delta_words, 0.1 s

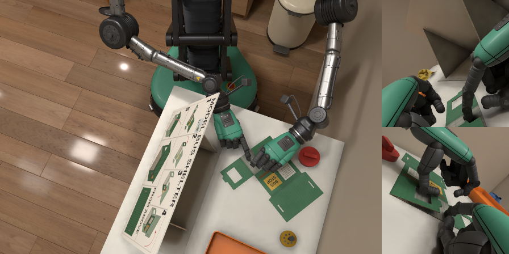R 97 1065 291, 14 92 -36, 33 -39 -86, 0, tips 33 78 94, 29 110 121, 6 40 64, -10 38 59, -22 38 55. L 156 1027 225, -43 85 -32, 68 53 50, 14, tips 17 -27 106, 17 -68 108, 7 -44 74, -10 -40 66, -22 -39 60. Base. Camera 1049, -4 95 32, 100 5 0

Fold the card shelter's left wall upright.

R left 1 down 4 away 1 tipaway 1 tipleft 1t500500500i500492502m500501500r500500500l500500500 L right 9 up 20 away 6 tipnear 2 tipleft 3 open 1t500501500i500500500m500500500r500500500l500500500 B500500500
